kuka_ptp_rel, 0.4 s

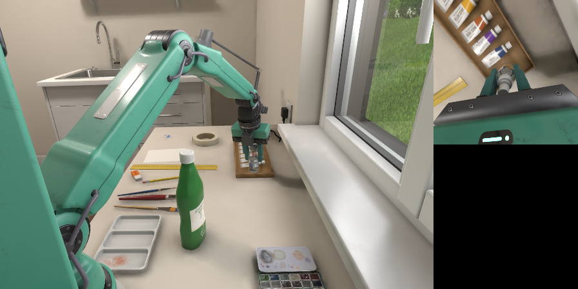R joints -14 49 72 44 171, 621 156 59, 25 6 -97, 38 -92 4, 34. Camera -31 -376 461, 62 68 -39, 73 -69 -4

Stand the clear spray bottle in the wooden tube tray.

PTP_REL {A1 0.01, A2 0.05, A3 0.06, A4 -0.10, A5 -0.01}
GRIP(62.0)
